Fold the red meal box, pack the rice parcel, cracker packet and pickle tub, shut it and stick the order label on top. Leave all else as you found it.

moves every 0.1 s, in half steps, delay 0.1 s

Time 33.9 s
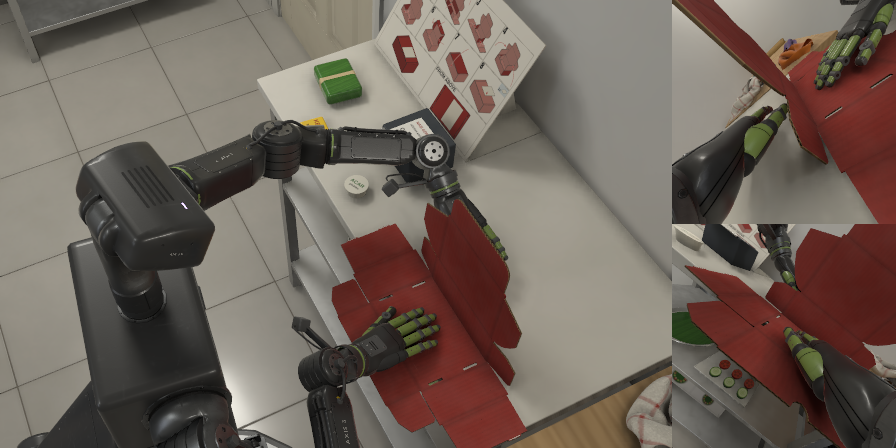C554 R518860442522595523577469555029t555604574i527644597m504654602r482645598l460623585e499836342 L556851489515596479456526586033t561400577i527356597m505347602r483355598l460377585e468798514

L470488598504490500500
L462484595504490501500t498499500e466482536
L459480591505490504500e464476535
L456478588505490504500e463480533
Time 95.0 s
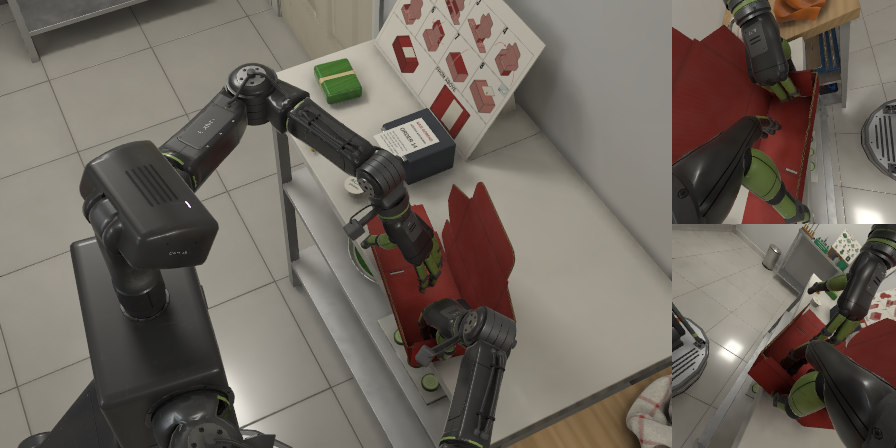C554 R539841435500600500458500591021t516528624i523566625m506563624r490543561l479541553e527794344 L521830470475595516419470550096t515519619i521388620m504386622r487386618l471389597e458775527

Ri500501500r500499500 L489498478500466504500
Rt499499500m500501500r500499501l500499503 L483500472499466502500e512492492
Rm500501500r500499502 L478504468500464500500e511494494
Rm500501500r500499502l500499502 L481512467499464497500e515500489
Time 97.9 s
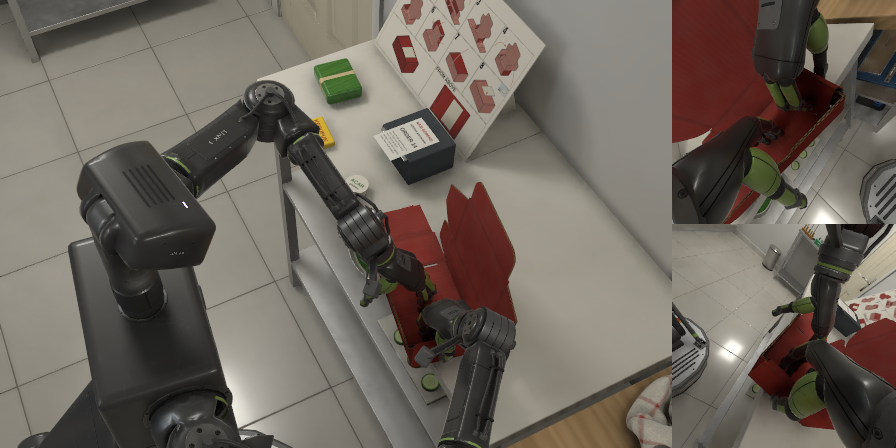C554 R539840434500600500457500590030t515524624i524570625m506569625r490540566l479539559e527794344 L521843459478598499403478496091t515506624i521401625m504400624r487404622l472401605e464781522

L486530497500496517500i500515501m500515502r500512500l500502501
L482530497t500489500i500515501m500512501r500505500
L482530497500498517500i501511501m500505500r500505500
Ri500498500 L484530498500496517500t500490500m500504500r500503500l500506503
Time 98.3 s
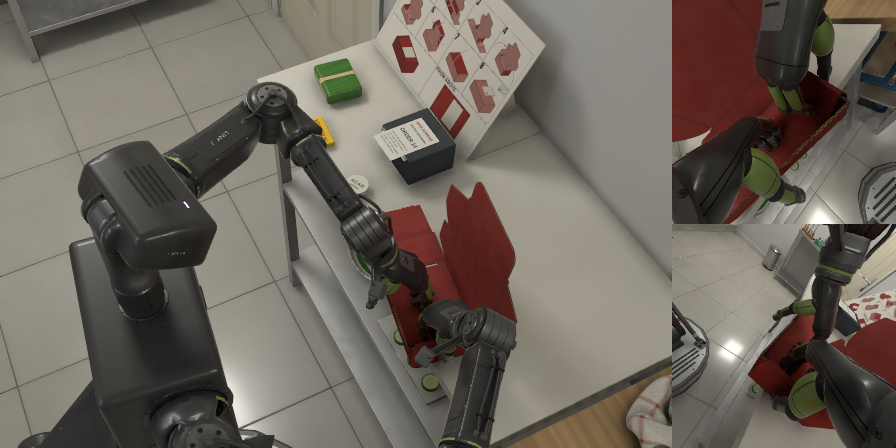C554 R539840434500600500457500590030t515524624i524570626m506569625r490540567l479539559e527793344 L522843458478597498403477493072t515498625i520404624m504417625r487415622l472403606e465781521

L484530498t500492500l500509503
Rr500499500 L484530496502498516500t500498500i501511502l500512503
L484530496502498516500t500498500i500511502
Ri499498499 L484530496500498515500t500498500
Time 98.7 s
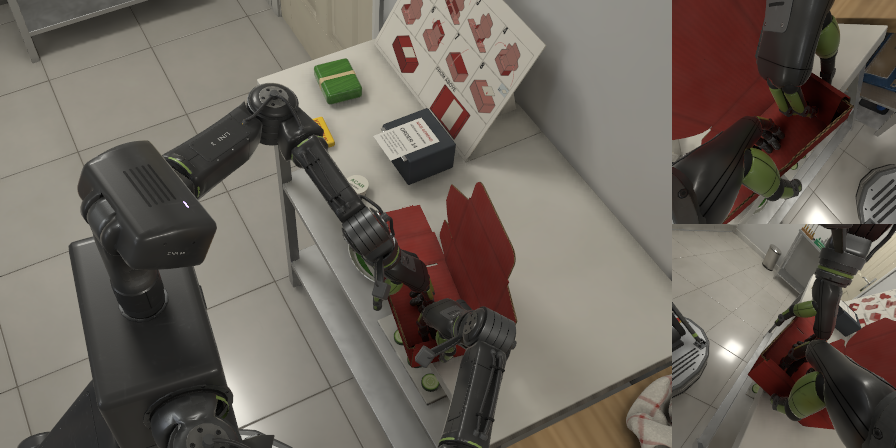C554 R539840434500600500457500590030t515524624i524570626m506569625r490540567l479539559e527793344 L522843458477597497403477490062t515490625i520406624m504419625r487418622l472414609e466781521

Rr499500499 L484532496500498515500
L484532496502496516500
Ri499498500 L484532496502496518500
L484532496t500501500i501504501
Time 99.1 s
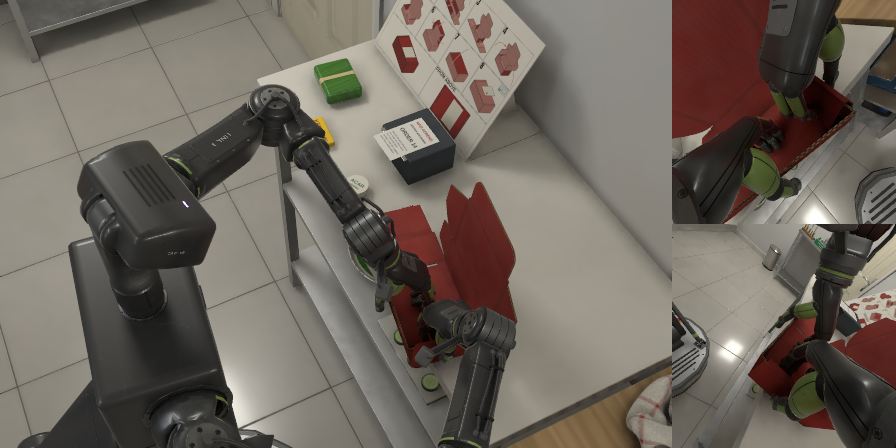C554 R539840434500600500457500590030t515524624i524569625m506569625r489540566l479539559e527794344 L523843457478597496404477486059t515488625i520409624m504419625r487418622l472416610e466782520

L484532496500498515500t500494499i501507501m500502499
Rr501500500 L483532493500498515500t501485498i501511501m500504499
Ri500498500 L485532494500498515500t502477496i501516501m500506499e510504491
L485532494500498515500t501486498i501513501r500504500l500504500
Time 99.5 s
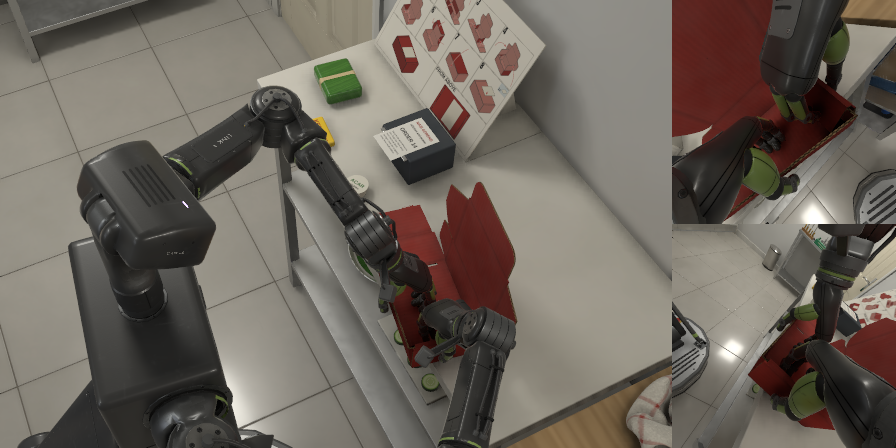C554 R539840434500600500457500590030t515524624i523569625m506569625r490540566l479539559e527794344 L524843457478597495404477484047t515479624i519411624m504422625r487418622l472416610e467782519

Ri501498500 L483532493500498517500t500494499i501513501m500506500r500508500l500508500
L483532493500498517500t500499500i501511500r500509500l500508499
L483532493t501501500i501510500l501506499
Lt501502501i501508501m500500501
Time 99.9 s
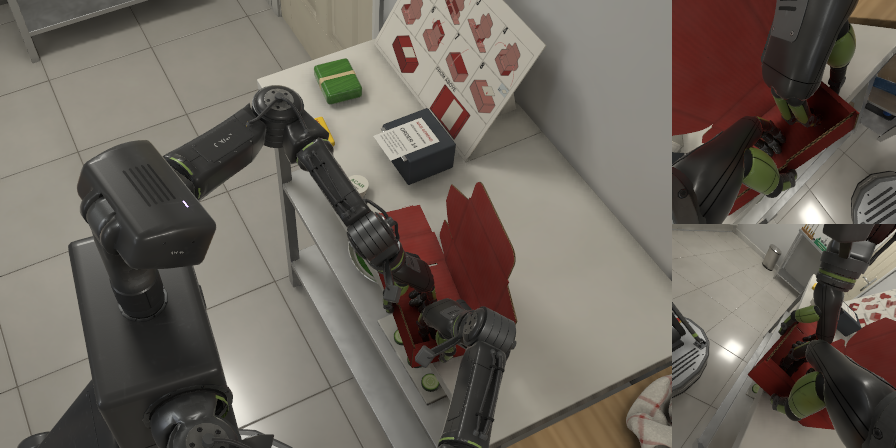C554 R539840434500600500457500590029t515524624i524569626m506569625r490540566l479539559e527793344 L524843457477597494405477481039t514475623i519414624m504428624r487425622l472424609e468781519

L481532493500502515500r500502500l500502500
Lt500501500
Ri499498499r500499499 Li502506501m500501500r500502500
Rt500504500m500496500r500499500 Lt500501500i501505501r500501500
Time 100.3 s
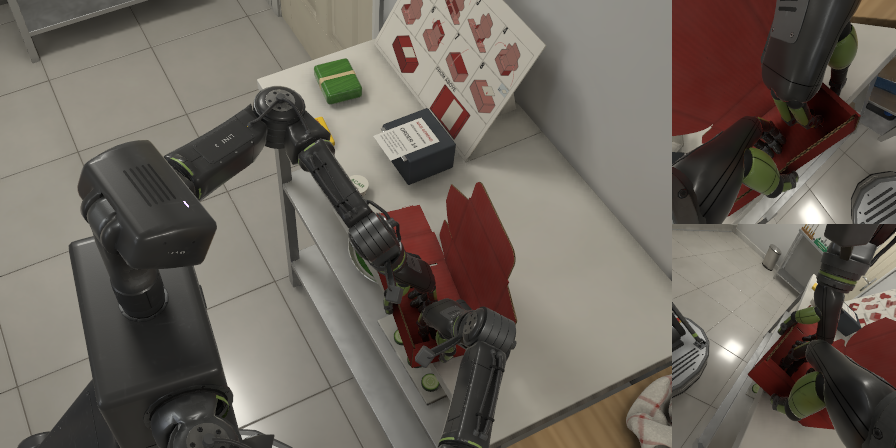C554 R539840434500600500457500590029t515524624i524569626m506569625r490540566l479539559e527793344 L525843457477597494405476480041t515478624i519417624m504428625r487429622l472427609e469781518

R499500497500504500500i500499500r500499500 Lt500503500i501504501m500497500r500496500l500496501
R499500497500508500500t500504500i500501500m500496500r499500500 Lt500508500i501501501m500491500r500490500l501493501
R499500497500510500500t500499500m500495500 Lt500510500i501500501m500489500r500488500l501491500
R500502496500510500500t501509498i499495499m500496499r500500499 Lr500491500l501493499
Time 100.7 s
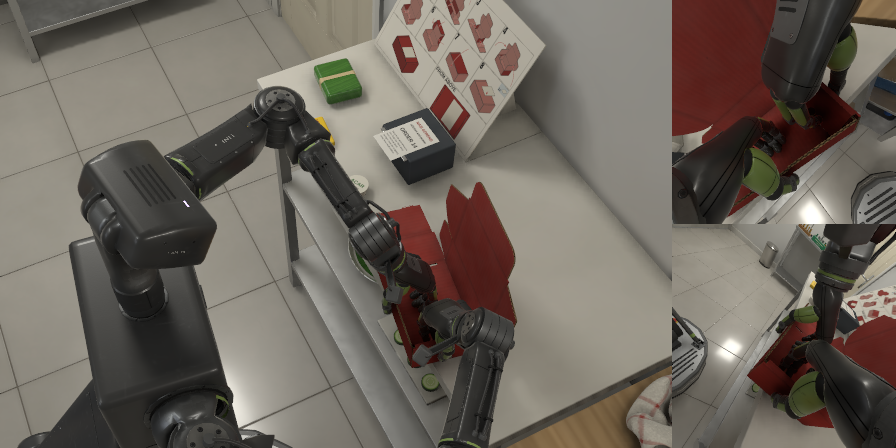C554 R539840434500600500461500592026t515527624i524569625m506566625r490540566l479539559e527793344 L525843457477597494405476480049t515483624i519416624m504423625r487423622l473422610e469781518

R500502496502510501500t503524492i499488497m500490495r501500497l500500498 Li502501502m500495500l500494499
R500502496502510501500t504537484i498482494m499484492 Lm500496500
R500500496500510500500t505537483i498485495r500500497l501500497 Lm500496500
R499500497502512501500t505537483r500500497 Li503501502m500496500
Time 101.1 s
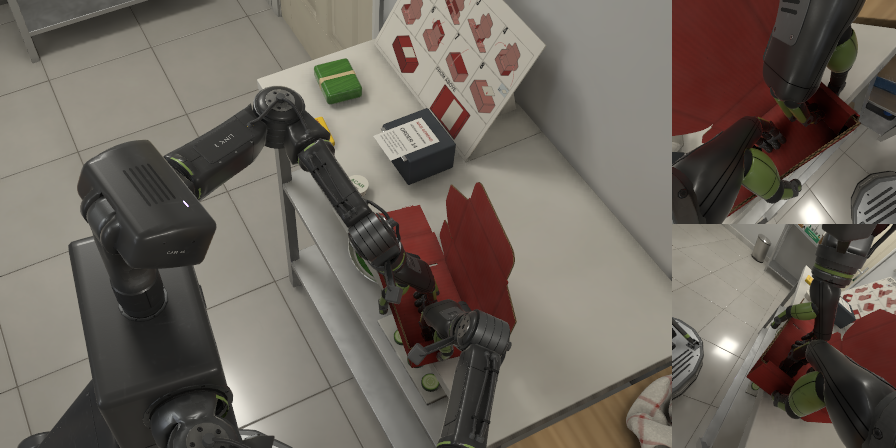C554 R539841434500600499467501594014t515530623i523559623m506558622r490543565l478540558e527793342 L525843457477597494405476480058t515489624i519416624m504418625r487417622l473415609e469781518

R499500497504512501500t505537483m500491496r500500497l501501498 Li503501502m500497501
R500498496504512501500i499492497r500500497l500500498 Li504501502
R501496492r500500497l500500498
R503494488504506500500m499490496l500500498
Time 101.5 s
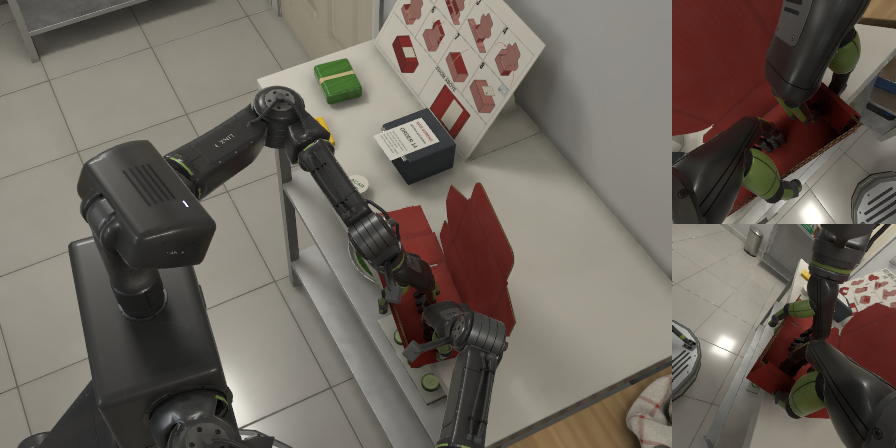C554 R539841434500600498473502596012t514531623i522559623m507558623r489546565l479540555e527793341 L525843457477597494405476480058t515490624i520417625m504416625r487417622l473415609e469781518

R504492489508506501500r500499496l500501498
R506488491510504502500i499491497m499489495r500499496l500501498
R505486493510504502500l500501498 Li502500501
R506486496510504502500
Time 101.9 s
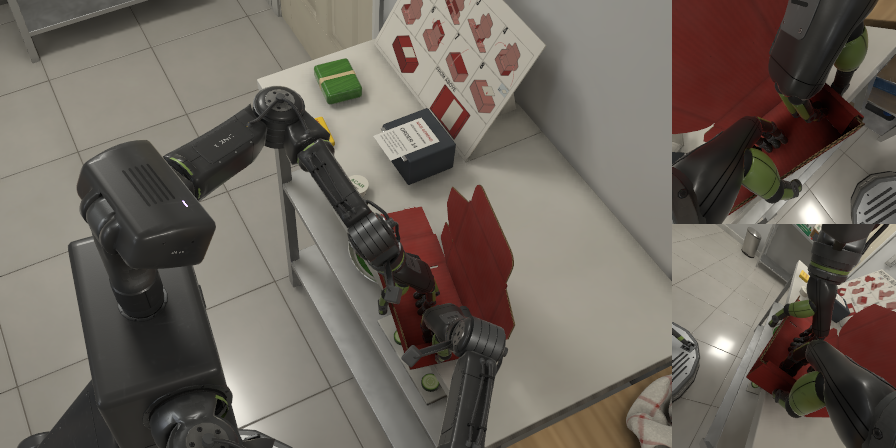C554 R539840432500600500473499596012t515532623i523560623m507559624r489548564l479541553e526793339 L525843456477597494405476481058t515490624i522417626m504416625r487417622l473415609e469781518

R505484498512504503500i499490496l500501499e498496484 Lt500500501
R505482498512504503500l500501499
R505482498510504502500
R504482500509504504500t504538481i498486495m498485493 Lt500499500
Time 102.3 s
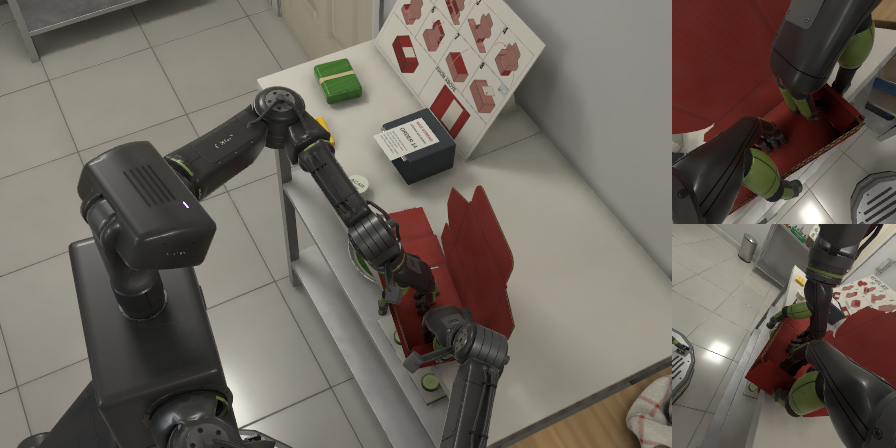C554 R539840432499600505474495596011t516533624i523559624m507559624r489548562l478542551e526793337 L525843456477597494405476481058t515490625i522418626m504417625r487417622l473415609e469781518

R502484501511504504500m498484493r500499499 Li500501500m500499500r500505500l500505500
R501482503510502502500i498485495r500499499 Lt500495500i499503500m500502500
R503482503510502502500 Lt500492499i499505499r500505500
R503482503510502502500 L479532498t500494499i499503500
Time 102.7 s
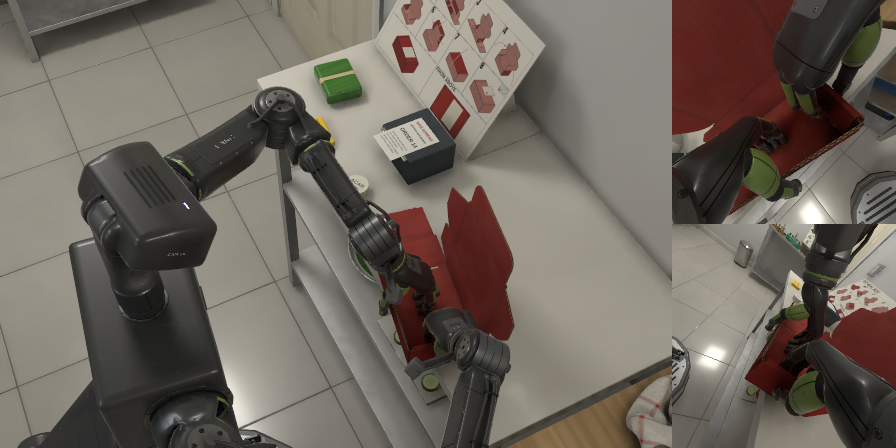C554 R539839432497599510474490596009t515534623i524559624m503558625r489547560l478542551e525795335 L525843456477597494405476481056t515489625i521418625m504417625r487421622l473419609e469781518

R503480503508502501500 Li500504500m500503500r500503500l500503500
R503480503508502501500 Lt500499500r500503500l500504500
Lr500503500
Lt500501500
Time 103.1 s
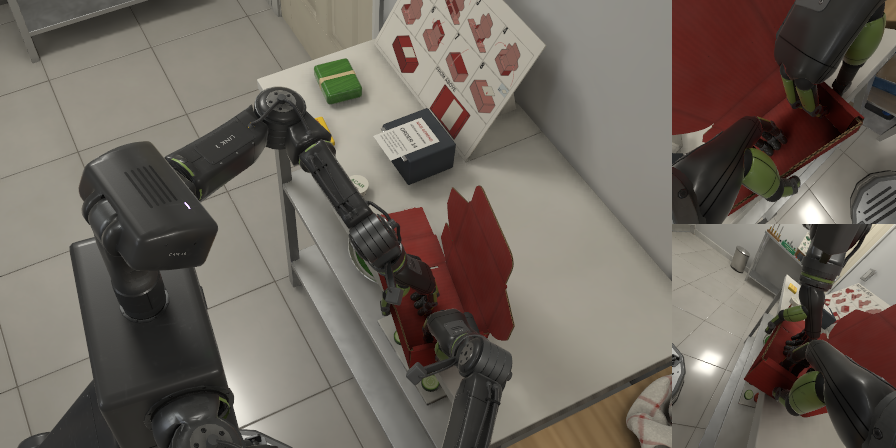C554 R539839432496599514475485596009t515534623i524559625m503559625r489547560l478542551e524796333 L525844456477597494405476481051t515485624i521418624m504420625r487424622l473423609e469781518

hold
Rt503536482i497485494m502483491r500499499 Lt500501500i500504501
hold
hold
R501480503506500500500
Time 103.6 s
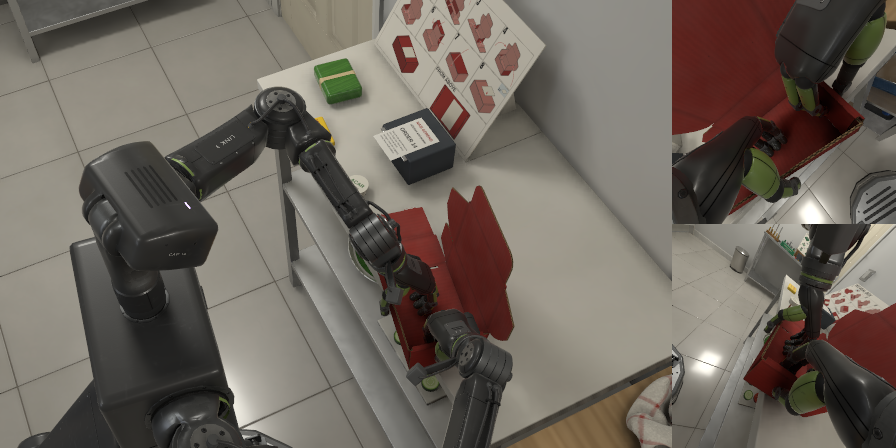C554 R539839432496599514475485596009t516534624i524559625m507559625r489546560l478542551e524796333 L525844456477597494405476481052t515487624i521418624m504421625r487425622l473423609e469781518

R502480501512500503500i497485493m497484491r500499499
R502480501514500501500
R503480499514502501500
R504480500514502503500
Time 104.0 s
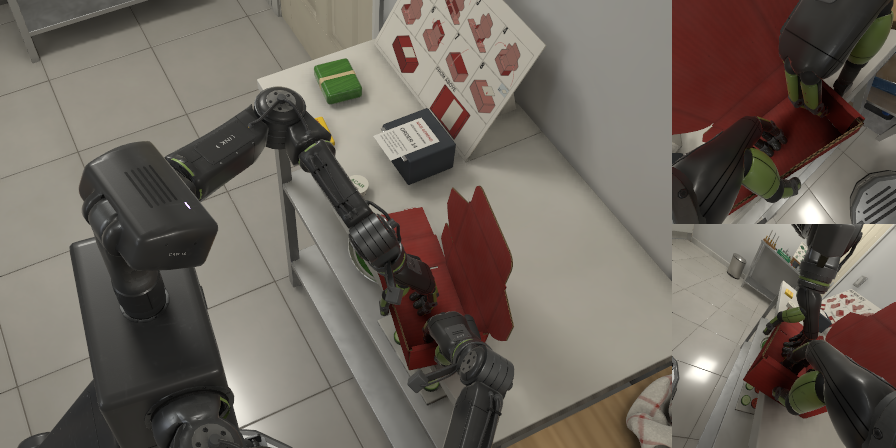C554 R539839431495598520475479595009t516535624i524559625m504559625r489546559l478542551e523798331 L525844456476597494405476481053t515487624i521418624m504421625r487425622l473423609e469781518

R504480500514502503500
R505480498514502501500 Lt500501500
R505480498514502501500t502535482i497484493m502483490r500499499
R504480500510502502500
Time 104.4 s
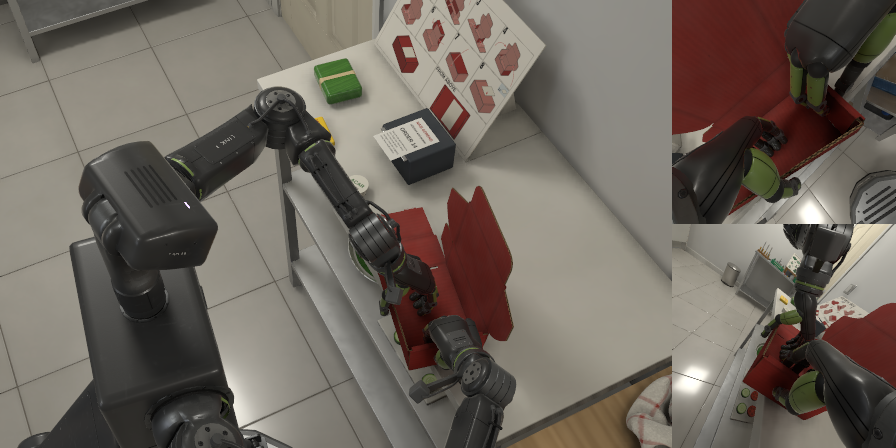C554 R539839431493596528476471593009t516535624i524560625m503559625r489546559l478542551e521801328 L525844456476597494405476481053t515488624i521418624m504421625r487425622l473423609e469781518

hold
hold
R504486501 Lt500504501i500498501m500494500r500495500l499495500
R502490501 L480526501t500522499i500478497m500477498r500475498l498477495
R502496501 L484502502503502508500t501539490i500460489m500459490r500455489l495458481
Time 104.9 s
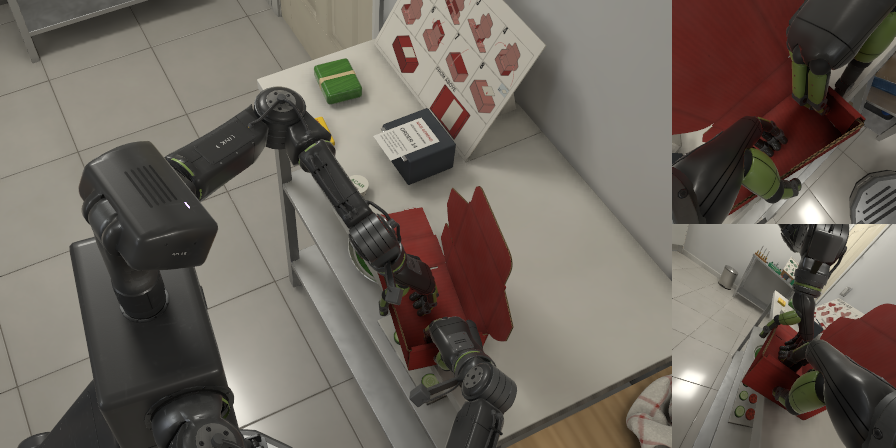C554 R539839431492595530477469592009t516535624i524559625m507559625r489545558l478542551e520802328 L525844456476597494405476481055t515489624i521418624m504420625r487425622l472422609e469781518

R502500501504500501500 L490474504504504501500t498540484i500456485m500457487r500456485l496460476
Rt501535482m498484491r501499499 L500448511501502496500t499527484i499465483m500466486r500471487l499476480
Rt500532485i497486494m498485492 L501432513500502494500i500486490m500483490r500487493l501491490
Rt500535482i497484493m498484491r500499499 L498430516499500491500t501505495i500496496m500493495r500493495
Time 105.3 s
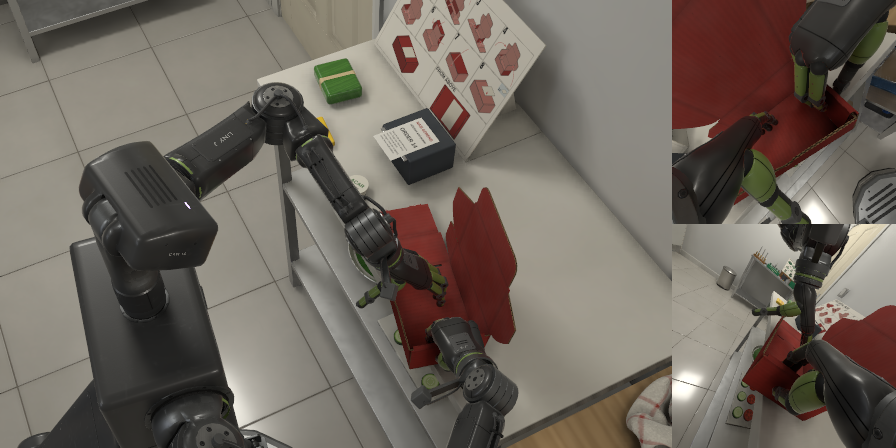C554 R540839431493595532477468592009t516535624i524560625m507559625r489545557l478542551e520802327 L523838457477597496404477482096t514531612i521374610m504376612r487376609l468378587e468778519

Rt500532484i497485494m498485492r500499499e499502502 L491434522499498491500t501502498m500498499e475466520
R499500502500496500500t500533484m499484492 L484446535496488490500e460472529
R502498505500490500500t500535482i498484493m499484491r500499499 L478460545493478486500i500500501
R502498505501488503500t500531485i498485494m499485492 L470470553491476486500t500500499m500501500
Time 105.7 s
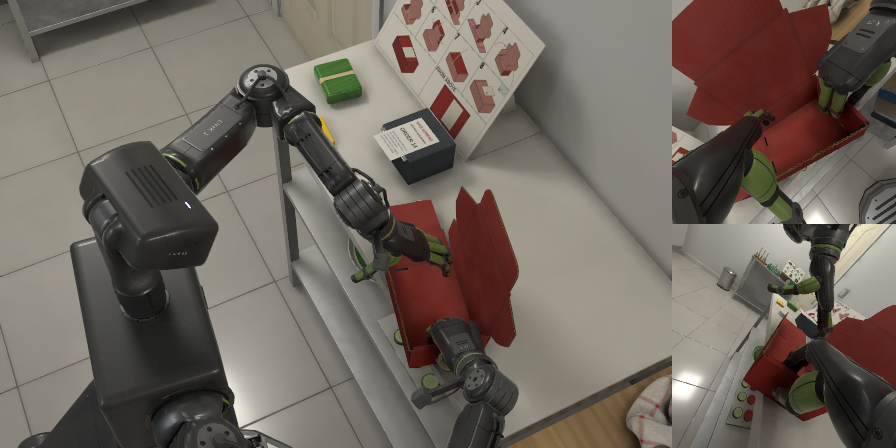C554 R540839431492595532476468591009t516535624i523560625m506558625r490545556l478542551e520803328 L522825462485599494404484479096t515536607i521370606m504369608r487369604l469376585e461772524

R505498504501490503500t500535482i498484493m497485492 L467474560488480487500
R503500503500490500500t499529487i498488495m498488494 L468486565487490489500
R503498503500488500500t499528487 L469496567485500488500
R503498503500488500500t498527488 L471500568485506490500
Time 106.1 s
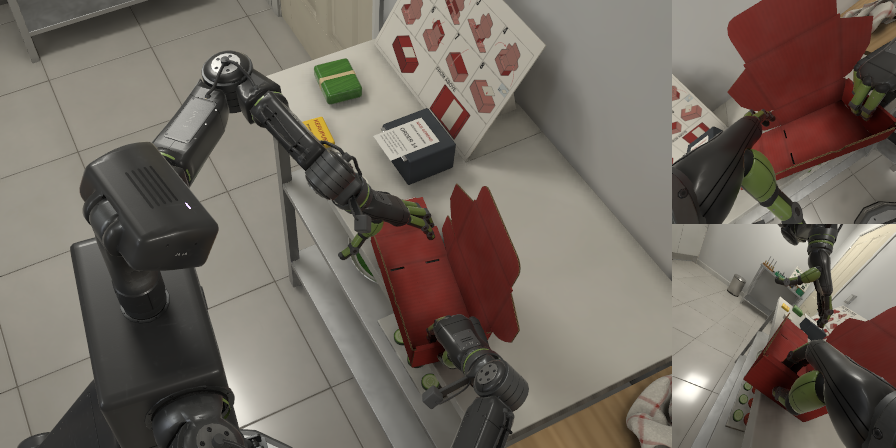C554 R541839432489595531468468589009t516535624i524560625m506558625r490544556l478542551e521803331 L516820475497599484406492467096t515536606i521370607m504370608r487369604l469376585e444773533

R505498504500490500500t498528487 L475500570485508490500
R505498504502490501500t498525489i498490496m499489495 L476500570487506490500e402500513
R503498503502488501500 L478504571487504490500
R504500501500488500500 L483514569487502490500
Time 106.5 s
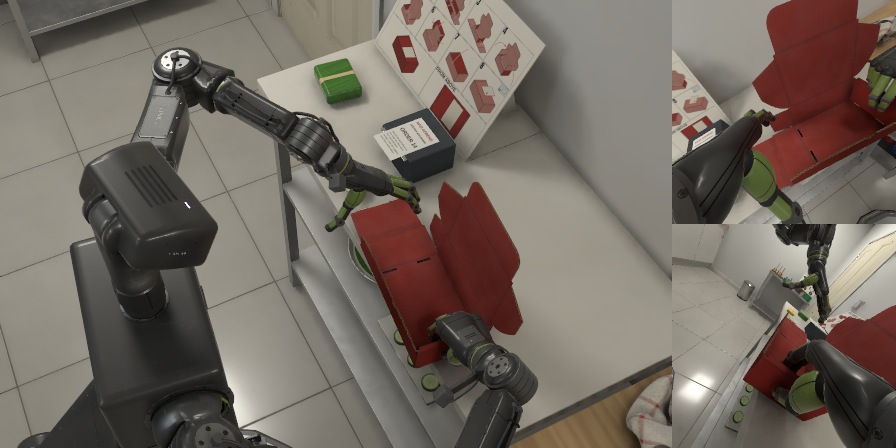C554 R542839433487595530461467586009t516535624i524559625m507558625r490544556l478542551e522803336 L511820490504596473404496472096t515536606i521370607m504370608r487369604l469376585e421775539

R504500501500490500500 L488528562488502493500
Rt498527488i498489496 L500542549490500494500
R501504498t498525489 L511552537491498496500
R501506498 L518560524492498499500
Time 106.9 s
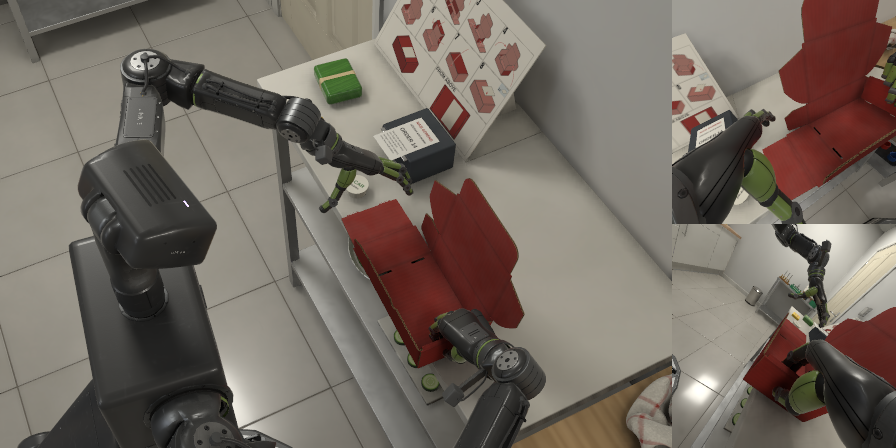C554 R543839434485595529455468583009t516535624i524560625m507558625r490544556l478542551e523803339 L509826503509593463404499473096t515536606i521370607m504370608r487369604l469376585e408776538

Rt498527488m498488494 L523558513494498500500
R499506497t499530486i498487495m498487493 L515536506
Rt500533484i497485494m498485492 L504510501
R499506497499500502500t500535482i497484493m499484491 L499498497
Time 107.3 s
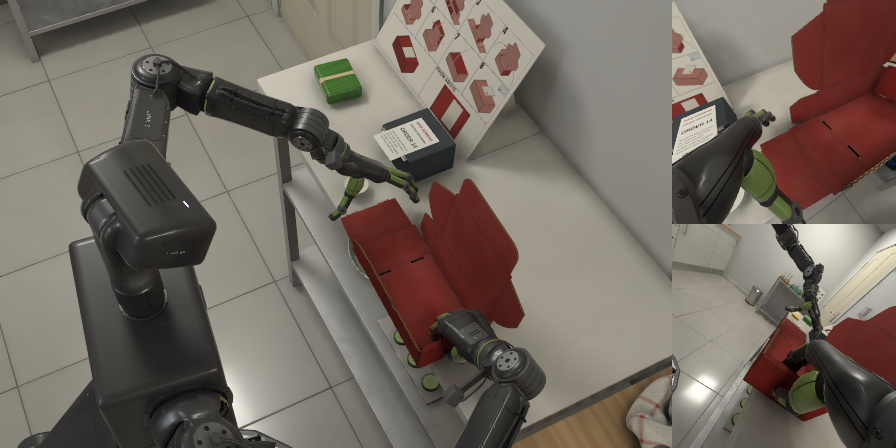C554 R543840434486595529455467583009t516535624i524560624m507558625r490544556l478542551e523803339 L513838507510591459404498472096t515536606i521370607m504370608r487369604l469376585e412779538

hold
Ri498485494
Rm496486492
L499496497
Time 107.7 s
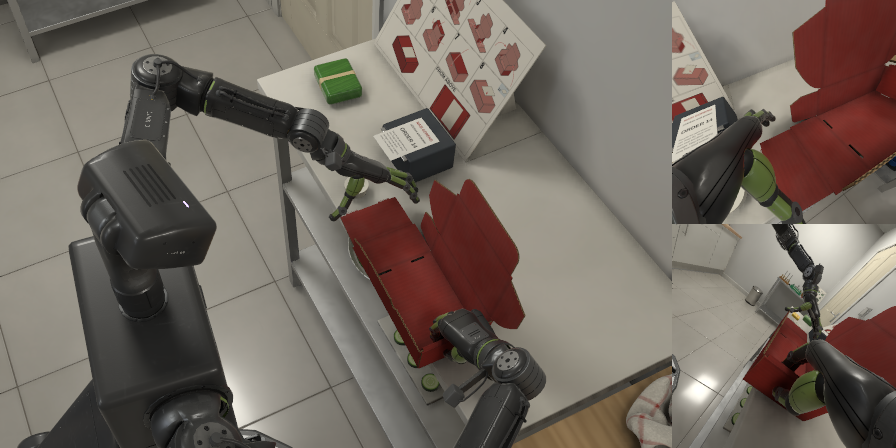C554 R543840434486595529455468583008t516535624i524559624m510557624r490544556l478542551e523803339 L513838507510591459404498472096t515536606i521370607m504370608r487369604l469376585e412779538

L499494497
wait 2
L499498497
hold
R498506499496500500500
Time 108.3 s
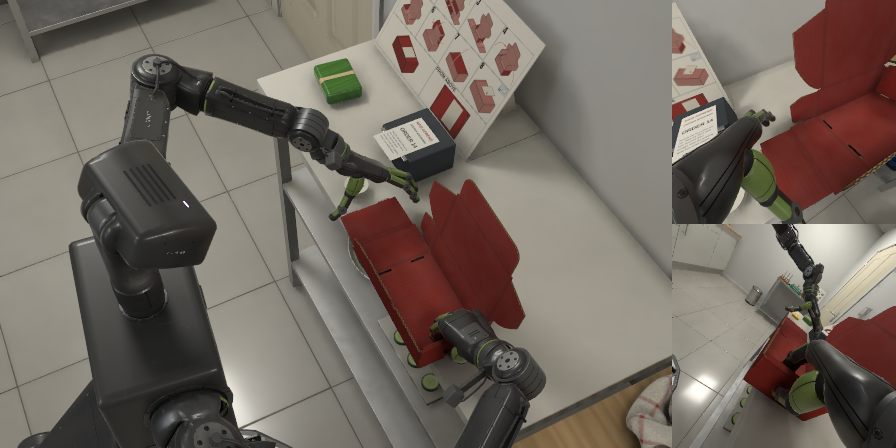C554 R543840434486595529455468583008t516535624i524559624m509558624r490544556l478542551e523803339 L513837507510591459404498472096t515536606i521370607m504370608r487369604l469376585e412779538

R497506501490502498500
R497508501487504495500 L509500499499502502500
R497508501485504494500 L530504501499508502500
R497510501484504496500e510480508 L541508495499510502500
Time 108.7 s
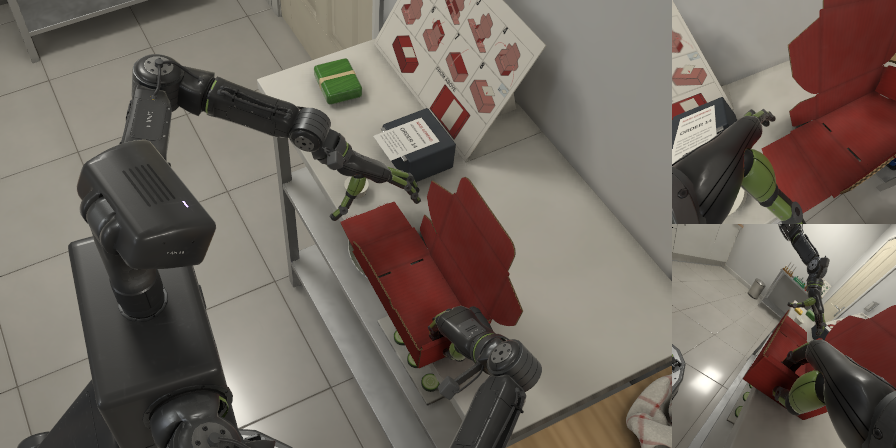C554 R543840434489596524455474585008t516535624i524559624m509558624r490544556l478542551e524802340 L514837507509591459404498473096t515536606i521370607m504370608r487369604l469376585e413779538

R498510499484504496500m496484492 L536512480499510502500
R498510499483504493500 L528514468499508502500e542504497
R498512499483502493500 L522514461499504502500
R498512499487502495500 L508510464500504500500
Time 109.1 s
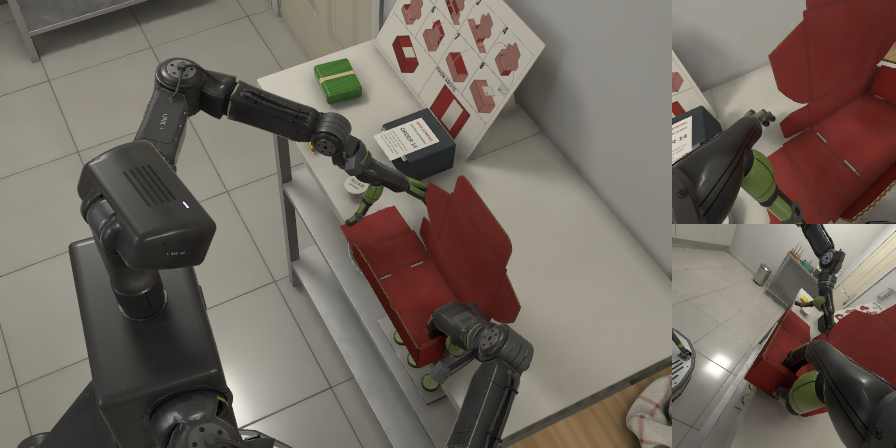C554 R542840435494599514457485589008t515535623i524558624m507558624r490544555l478542551e526797341 L521840504505590457402496480096t515536606i521370607m504370608r487369604l469376585e422781538

L483504472
L466498478501504498500
L459498479
L462494476502500494500
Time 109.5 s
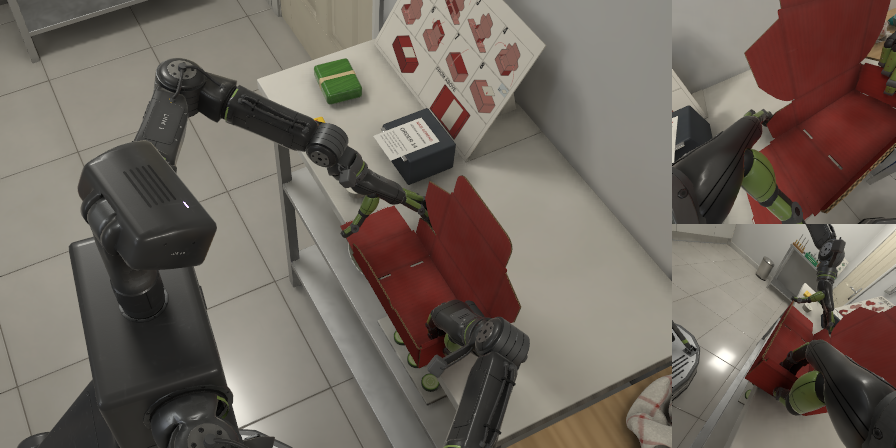C554 R542840435496600509457490590007t515535623i524558624m507557624r490544556l478542551e527795343 L518842497504590458402496483096t515536606i521370607m504370608r487369604l469376585e422781538

L466488471502496490500i500501500
Rt503535482i498488495m499485493 L477488471502492490500
L491492475501488492500
L503494477500486494500
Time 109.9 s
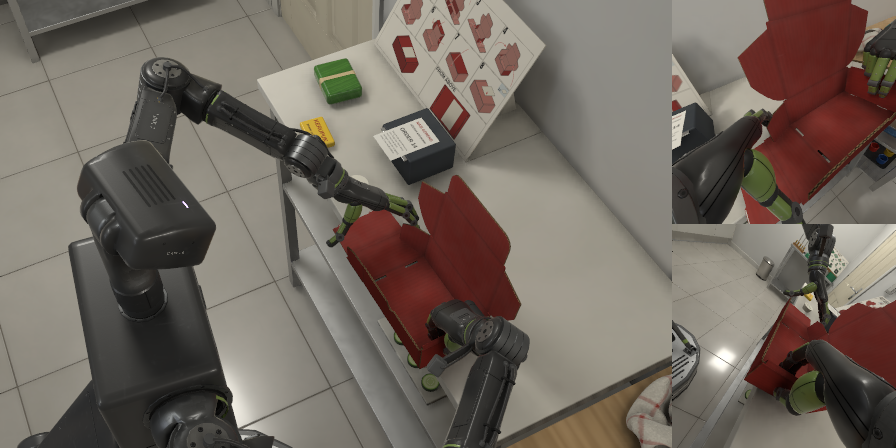C554 R542840435496600509457491590007t514535624i524557623m507557624r490544556l478542551e527795343 L512840493511591459402502479096t515536606i520370606m504370608r487369604l469376585e415781538

L504496478501486496500i502501501
L504496480501486496500
L504496480501486496500
L505496483501490496500
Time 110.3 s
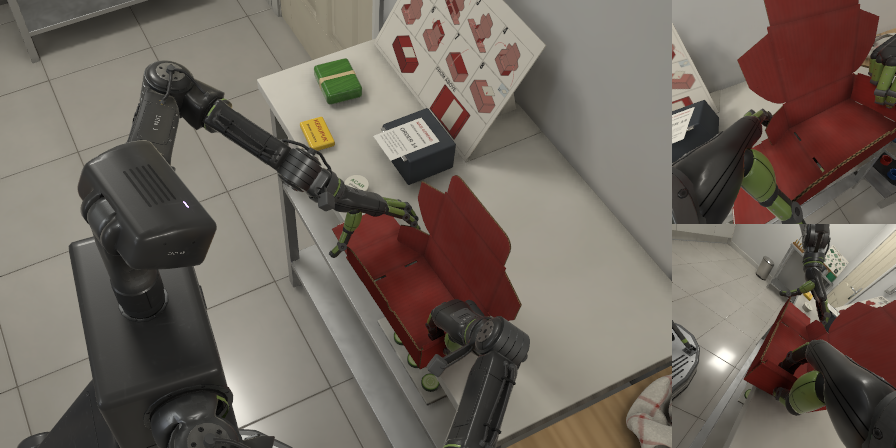C554 R542840435497600509457491590007t515535624i524557623m510557623r490544556l478542551e527795343 L514840489520590462406506467096t515536606i520370607m504370608r487369604l469376585e416783538

Li502501501
Rt504536481i497490496 Li503501501
hold
hold
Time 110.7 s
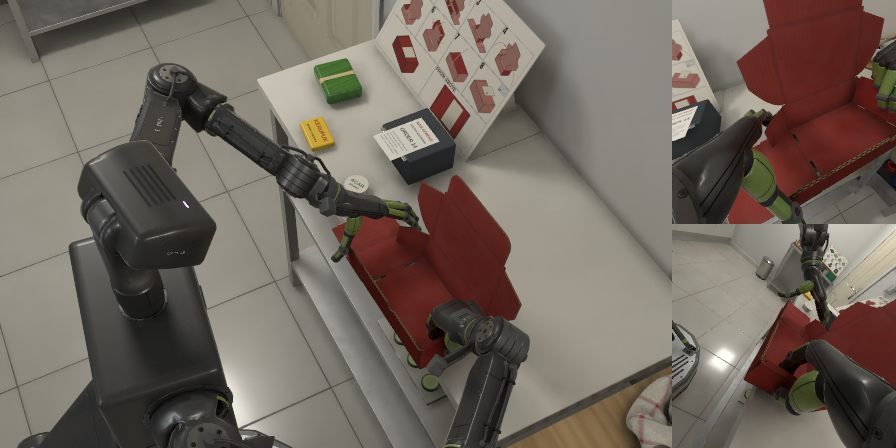C554 R542840435497600509457491590007t515535624i524557623m510557623r490544556l478542551e527795343 L514840487522590463407507463096t515536606i521370607m504370608r487369604l469376585e418784538

hold
L500498496500498500500t500495506i501501500m500508507r500508507l502508508
L500496496502498501500t500488510i500501500m500512510r500512510l502511511
L501496498502498501500t500492508m500512510r500512509l502512511
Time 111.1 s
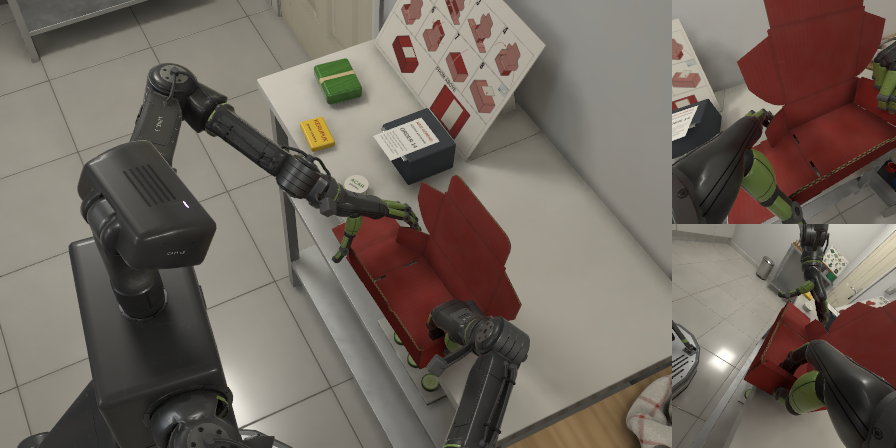C554 R542840435497600509457491590007t515535624i523557623m510557623r490544556l478542551e527795343 L514840487522590463408507462096t515534609i521370607m504374612r487373608l471381590e418784538

L503496499502496501500t501503497m500512509r500512508l500511509
L503496499502496501500t501508493i500500501m500512508r500511507l500507505
Rt505536481m495484492 L501496498502496501500t500502497m500504502r500502502l500498498
L501498498t500488507i500505504m500502498r500495497l500491493
